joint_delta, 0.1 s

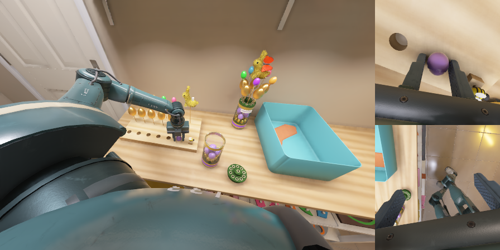R joints 154 57 -133 90 -60 105 -111, 409 -377 484, -1 0 -100, -70 -72 1, 110. L joints 78 63 -112 98 -102 59 -100, 412 350 42, 0 1 -100, 64 -77 -1, 37. Torso joints 435. Base. Head 37 46. Camera 94 49 604, 56 42 -72, 60 -80 0

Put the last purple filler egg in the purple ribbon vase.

L500500500500500500500490 B500500500
